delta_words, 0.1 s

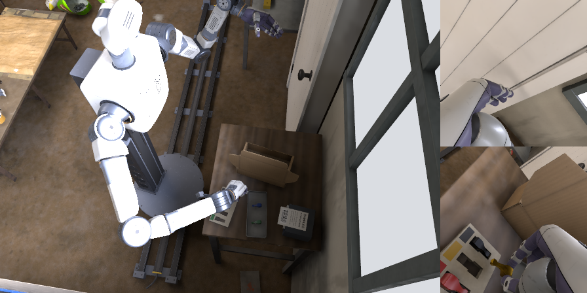R 33 1378 490, 28 96 -9, 31 0 95, 3, tips 15 33 124, 16 58 125, 6 45 63, -10 42 56, -22 41 51. L 167 984 1037, 38 21 -90, -84 -32 -43, 96, tips 15 12 123, 21 -106 124, 4 -106 125, -13 -107 122, -28 -104 102. Base. Camera 1435, -3 88 47, 100 3 0

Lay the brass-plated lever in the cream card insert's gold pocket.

R left 30 down 12 near 3 tipaway 1 cw 3 tipleft 2 close 3t501511497i502489496m500501500r500501499l500501499 L right 1 B500500500
